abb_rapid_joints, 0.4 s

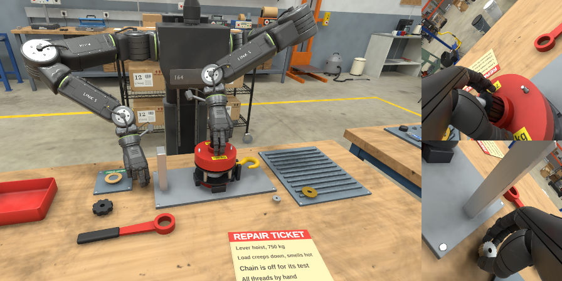R joints 88 66 -125 127 22 -45 78, 430 -224 16, 0 1 -100, 97 26 0, 18, tips 12 23 104, 20 52 105, 5 54 105, -9 35 47, -18 35 43. L joints 113 14 -122 118 59 -68 114, 461 -3 139, 0 1 -100, -100 0 0, 60, tips 12 -3 105, 20 -76 106, 5 -75 106, -8 -34 56, -18 -33 50. Torso joints 705. Base. Camera 1068 -187 508, -84 24 -49, 25 97 4
T_ROB_R: MoveAbsJ [87.6,66.4,-125.0,126.6,22.4,-44.8,78.3], vmax, fine, tool0;
T_ROB_R: g_MoveTo 17.5;
T_ROB_R: Set_thumb [12.1,23.0,104.1];
T_ROB_R: Set_index [20.1,52.3,104.8];
T_ROB_R: Set_middle [5.1,53.9,105.3];
T_ROB_R: Set_ring [-8.7,35.0,47.4];
T_ROB_R: Set_little [-18.2,34.8,43.0];
T_ROB_L: MoveAbsJ [112.5,14.1,-121.5,118.3,58.9,-68.0,114.1], vmax, fine, tool0;
T_ROB_L: g_MoveTo 60.2;
T_ROB_L: Set_thumb [12.2,-2.7,104.8];
T_ROB_L: Set_index [20.0,-75.7,105.8];
T_ROB_L: Set_middle [5.1,-75.3,105.5];
T_ROB_L: Set_ring [-8.3,-33.5,55.6];
T_ROB_L: Set_little [-18.1,-32.9,49.6];
Set_torso [705.0];
Set_base [0.0,0.0,0.0];

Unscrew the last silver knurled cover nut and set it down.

T_ROB_R: MoveAbsJ [87.4,66.1,-125.2,126.3,21.8,-44.7,78.8], vmax, fine, tool0;
T_ROB_R: g_MoveTo 3.1;
T_ROB_R: Set_thumb [15.1,43.0,97.1];
T_ROB_R: Set_index [18.5,42.8,101.3];
T_ROB_R: Set_middle [5.1,42.9,100.3];
T_ROB_R: Set_ring [-8.9,35.2,47.3];
T_ROB_R: Set_little [-17.8,34.8,42.9];
T_ROB_L: MoveAbsJ [112.6,14.2,-121.5,118.3,58.9,-68.0,114.1], vmax, fine, tool0;
T_ROB_L: g_MoveTo 60.1;
T_ROB_L: Set_thumb [12.1,-3.0,104.9];
T_ROB_L: Set_index [20.0,-75.8,105.8];
T_ROB_L: Set_middle [5.0,-75.5,105.5];
T_ROB_L: Set_ring [-8.4,-33.6,55.1];
T_ROB_L: Set_little [-17.9,-32.9,49.6];
Set_base [0.1,-0.1,0.0];
